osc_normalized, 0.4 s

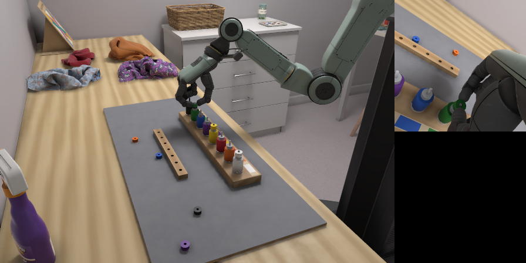R 588 -163 79, 1 5 -100, 100 -2 1, 4, tips 23 39 128, 24 72 130, 8 53 76, -13 51 68. Camera 867 746 512, -26 -83 -48, -95 30 0

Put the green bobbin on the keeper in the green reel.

[-0.005, 0.001, -0.022, 0.000, 0.000, 0.000, 0.89, -0.001, -0.028, 0.003, -0.003, 0.028, 0.007, 0.000, 0.000, 0.000, 0.000, -0.006, 0.000]
